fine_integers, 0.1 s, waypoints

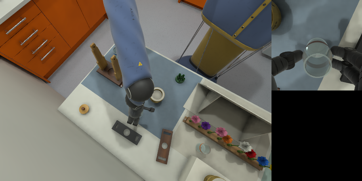R 816 -11 42, 0 1 -100, 87 50 1, 56, tips 0 -40 166, 15 38 167, -15 39 167. Base. Camera 885 102 782, -18 -27 -94, -76 65 -4
81582,-1073,4170,-15707,-27186,-111,5601,0,-3997,16610,1517,3833,16746,-1517,3873,16725,0,0,0

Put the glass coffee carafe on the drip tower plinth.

81608,-1048,3904,-15726,-27206,-196,5173,0,-3907,16321,1517,3841,16616,-1517,3318,16039,4,-9,4
